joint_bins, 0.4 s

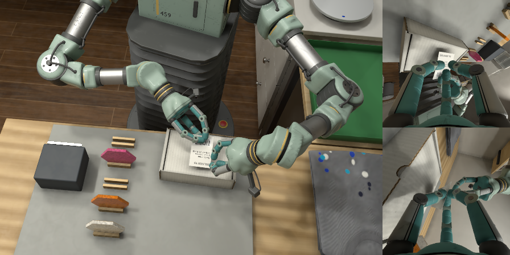R joints 65 16 -90 124 21 -59 99, 423 186 937, 45 85 -28, 41 8 91, 0, tips 0 -7 146, 6 4 146, -5 5 147. L joints 74 55 -61 93 -103 108 -17, 493 247 958, -7 -56 -83, 94 -31 13, 9, tips 0 13 146, 10 -6 146, -11 -6 146. Torso joints 309. Camera 948 272 1854, -51 -12 -85, -31 95 6

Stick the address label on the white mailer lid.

135 129 127 122 153 136 131 0 128 128 128 128 128 128 128 128 128 118 123 131 140 126 115 146 17 128 128 128 128 128 128 128 128 128 128
